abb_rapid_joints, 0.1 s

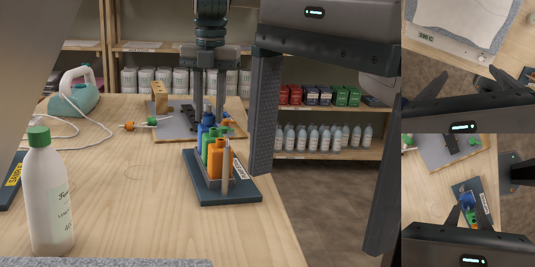R joints 95 14 -94 106 -86 86 -160, 514 29 986, -2 0 -100, -95 31 2, 38. L joints 109 86 -88 104 96 -109 49, 443 599 1110, 0 0 -100, 50 -86 0, 128. Torso joints 722. Base. Camera 545 895 1278, -1 -93 -36, -100 0 3
T_ROB_R: MoveAbsJ [94.6,14.0,-94.1,106.0,-85.6,85.6,-160.1], vmax, fine, tool0;
T_ROB_R: g_MoveTo 38.1;
T_ROB_L: MoveAbsJ [108.6,86.2,-88.5,103.5,95.9,-109.0,48.5], vmax, fine, tool0;
T_ROB_L: g_MoveTo 128.0;
Set_torso [721.8];
Set_base [0.0,0.0,0.0];

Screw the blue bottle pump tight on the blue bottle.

T_ROB_R: MoveAbsJ [94.7,13.9,-94.5,106.7,-86.7,85.5,-160.5], vmax, fine, tool0;
